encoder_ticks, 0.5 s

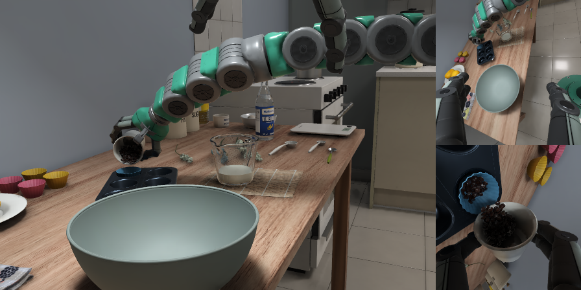R joints 13 27 -9 5 -35 11 18, 1045 -310 852, 75 -29 -60, 66 29 69, 62, tips 0 -43 145, 12 37 146, -12 36 146. L joints 0 3 23 24 0 21 -18, 584 176 1106, 31 -67 -68, -93 -8 -35, 126, tips 0 75 145, 12 -74 147, -12 -74 147. Camera 495 621 1098, 31 -92 -23, -95 -31 -3
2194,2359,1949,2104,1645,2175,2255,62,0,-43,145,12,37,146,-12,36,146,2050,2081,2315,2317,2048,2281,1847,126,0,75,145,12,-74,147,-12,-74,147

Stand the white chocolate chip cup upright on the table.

2187,2373,1961,2072,1761,2212,2218,47,0,-24,142,12,23,144,-12,21,144,2050,2081,2315,2317,2048,2281,1847,126,0,75,145,12,-74,147,-12,-74,147
